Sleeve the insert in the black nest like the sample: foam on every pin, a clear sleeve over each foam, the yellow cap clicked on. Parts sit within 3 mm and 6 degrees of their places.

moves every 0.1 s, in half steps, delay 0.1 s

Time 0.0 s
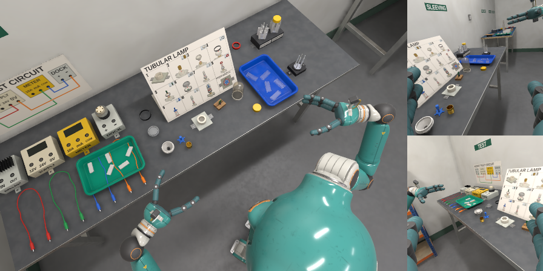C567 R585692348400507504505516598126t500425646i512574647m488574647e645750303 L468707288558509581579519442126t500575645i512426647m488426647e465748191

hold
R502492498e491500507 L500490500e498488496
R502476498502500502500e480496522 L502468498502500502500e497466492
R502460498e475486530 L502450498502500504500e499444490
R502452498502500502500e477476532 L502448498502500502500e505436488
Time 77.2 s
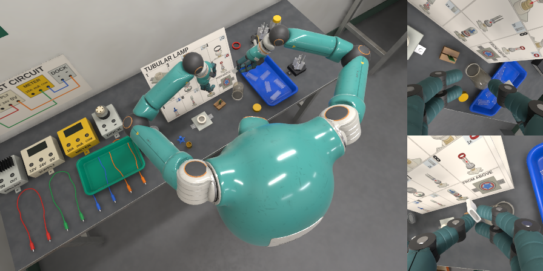C567 R534720426452587509585543530000t500491645i512510647m488507646e631684401 L500715404524591535536458584031t500525646i512476647m488476647e429694342

R593492572514470479500 L552498525503516530500
R596496564512470479500 L540498518502512524500
R601500556510468479500 L527498513500508516500
R608504545510468479500
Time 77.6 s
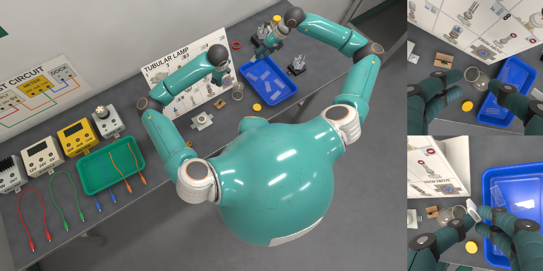C567 R556719440465593508581526553000t500491645i512510647m488507646e638678398 L510714409509594534552466579031t500525646i512476647m488476647e442686354

R611508535508468479500 L504500500
R611508531508468479500
R614508530506466479500 L500500500502500500500
R616510530504466478500
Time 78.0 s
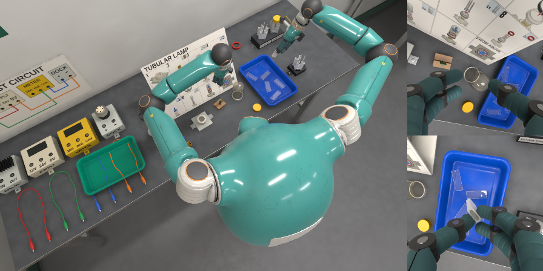C567 R581720448478597506568511572000t500491645i512510647m488507646e645674393 L511714409507594535553467578031t500525646i512476647m488476647e444684356

R614510530504466478500
R612510529502466480500
R608512527502468480500
R586518523502474484500
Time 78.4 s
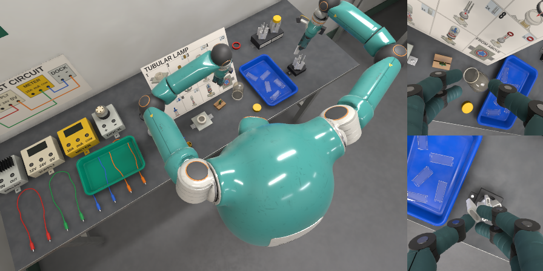C567 R607722454492600504549501587000t500491645i512510647m488507646e650671388 L511714409507593535553467578031t500525646i512476647m488476647e444684356

R565524517501482488500
R537526510501490492500
R514520503
R502510500500498498500
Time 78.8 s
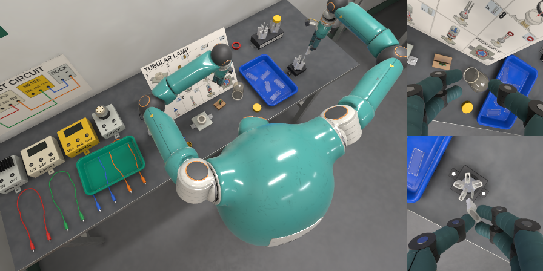C567 R619727457499600504538497592000t500491645i512510647m488507646e652671387 L511714409507593535553467578031t500525646i512476647m488476647e444684356

hold
hold
R498504500504502500500
R498508500510504503500
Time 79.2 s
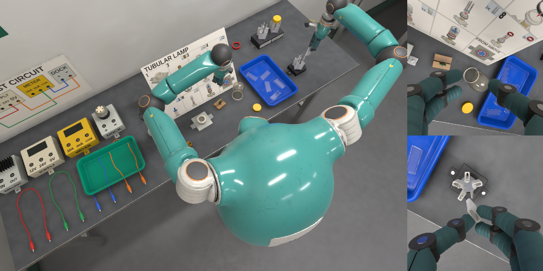C567 R619728457500600504538496593000t500491645i512510647m488507646e652672387 L511714409507593535553467578031t500525646i512476647m488476647e444684356

R498512498514504503500
R496514496514504501500
R498516496510504501500
R500518498
